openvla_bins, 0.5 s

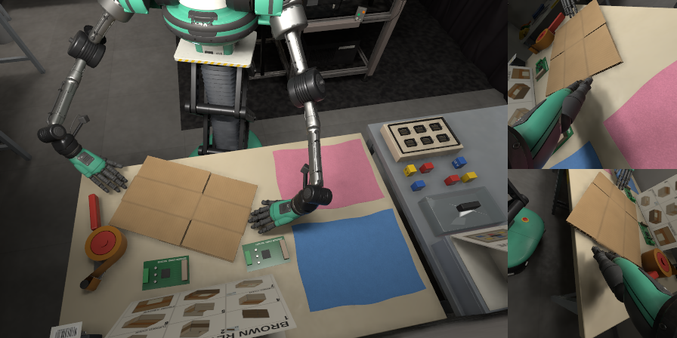R -553 15 1040, -16 44 88, 88 47 -8, 29, tips 56 104 74, 26 141 101, 5 154 101, -18 145 97, -39 121 88. L 96 165 956, 14 49 86, 99 -9 -11, 30, tips 56 -104 74, 27 -144 97, 5 -154 101, -18 -145 98, -39 -121 88. Base. Camera 1711, 0 -51 -86

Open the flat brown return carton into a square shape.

131 129 128 128 128 128 75 128 128 128 128 128 128 128 127 130 128 128 128 128 128 128 128 128 128 128 128 128 79 128 128 128 128 128 128 128 128 128 128 128 128 128 128 128 128 128 128
